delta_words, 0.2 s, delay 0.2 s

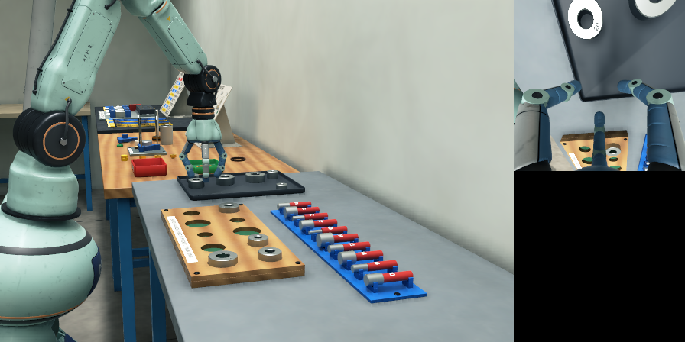R -139 330 1536, 1 100 -2, 93 -1 -36, 62, tips 0 -39 146, 34 20 147, -34 20 146. Base. Camera 380, 0 20 98, 100 0 0

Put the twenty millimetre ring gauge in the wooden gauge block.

R left 27 down 1 away 79 tipaway 1 cw 14 close 1t500500500i500500500m500500500
